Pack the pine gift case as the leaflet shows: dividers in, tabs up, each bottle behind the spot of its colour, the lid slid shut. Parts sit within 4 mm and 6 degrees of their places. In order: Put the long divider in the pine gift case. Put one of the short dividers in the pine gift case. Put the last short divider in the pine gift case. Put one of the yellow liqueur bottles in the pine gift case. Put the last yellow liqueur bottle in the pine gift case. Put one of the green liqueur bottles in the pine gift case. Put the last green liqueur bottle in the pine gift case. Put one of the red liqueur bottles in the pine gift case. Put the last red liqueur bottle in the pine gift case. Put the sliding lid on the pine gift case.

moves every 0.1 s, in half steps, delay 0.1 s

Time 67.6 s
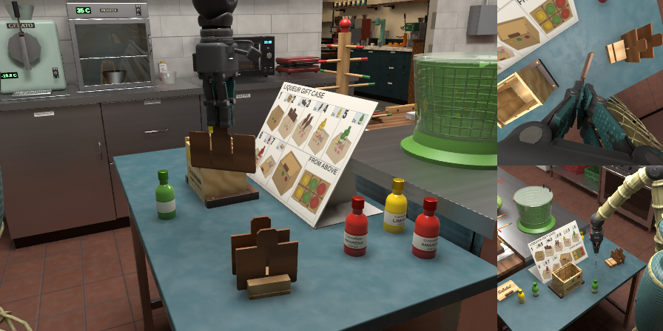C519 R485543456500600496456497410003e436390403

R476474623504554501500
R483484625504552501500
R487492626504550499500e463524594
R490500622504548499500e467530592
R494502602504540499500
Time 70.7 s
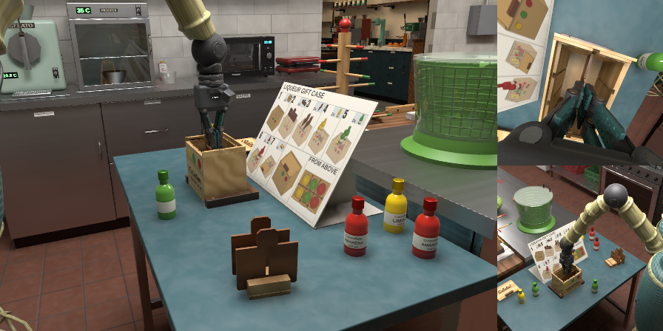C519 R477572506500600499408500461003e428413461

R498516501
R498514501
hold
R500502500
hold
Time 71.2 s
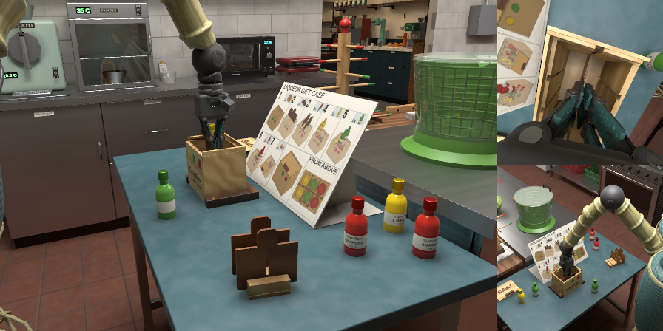C519 R476576507501600499408500461003e430416464

hold
R500500500501500502510
R500498500
R500496500
R500492500
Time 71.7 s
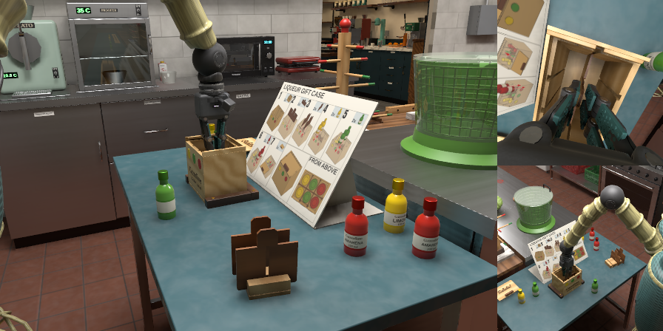C519 R476576507500600499408500461017e431416463

R497476499
R499456496
R504444482502494499500
R509444459502484499503
R519466423500472500500
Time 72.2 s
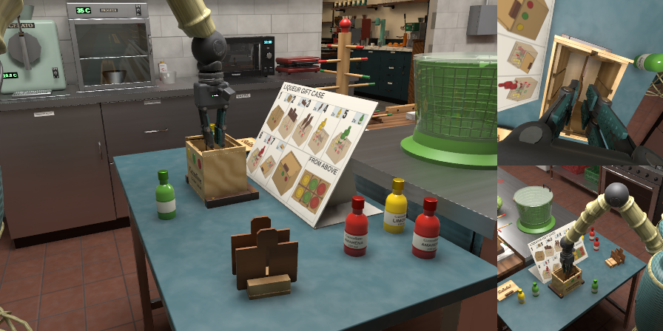C519 R477568505500600500409500460016e427411458

R529490396502462499503e557466416
R531502385502456499500e573470406
R532502380502454499500e570476403
R529502379499456498500e561480402
R529502379499456498504e556484400
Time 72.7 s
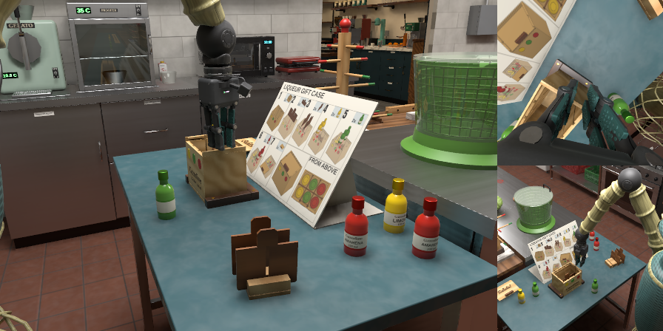C519 R484563478500600502428502431020e442401434

R530502381501454497500
R532502380501454497500
R532500380499456498500
R532500380499456498503
R531502379499454498500
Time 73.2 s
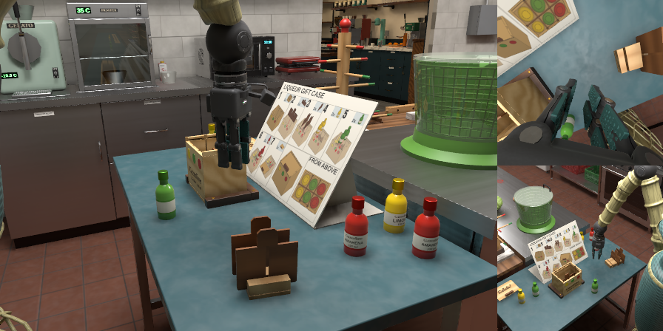C519 R493564446500600504463504407024e456398405

R532502380499456498500
R526500395499460498500e517508388
R524500411499466498500e505504418
R522500418499470498500e490496472
R519500429497474499503e484490508
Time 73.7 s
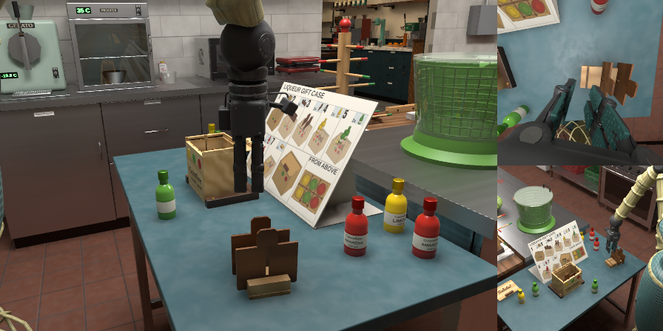C519 R500564417499600506501507400027e463400373

R517498445497480499500e485490518
R512498462497486499500e491494516
R508498476499492498500e494496513
R504498488499496498500e497498510
R501498496
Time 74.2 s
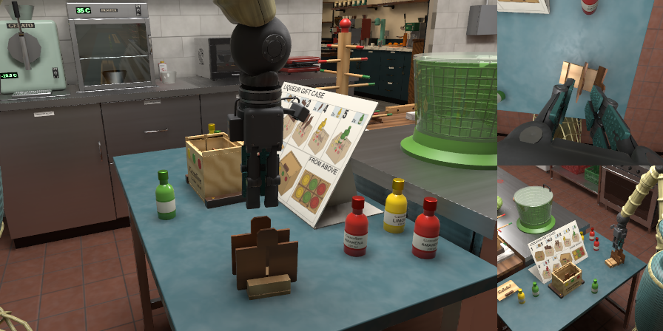C519 R504564403498600506518507402030e460399374

R499500498
hold
hold
hold
R500498500
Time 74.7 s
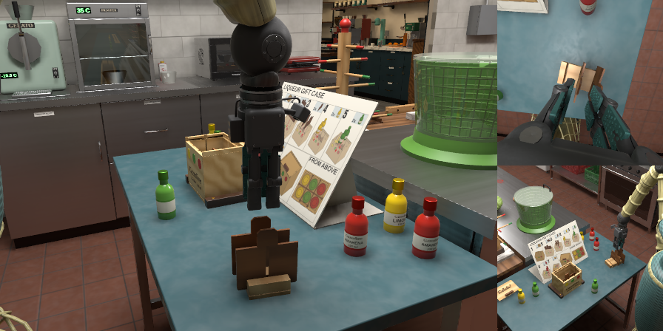C519 R504564403499600506519506402030e460398374

hold
R500498500
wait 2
R499518504498498501491
R498538507498496501490
R500546506
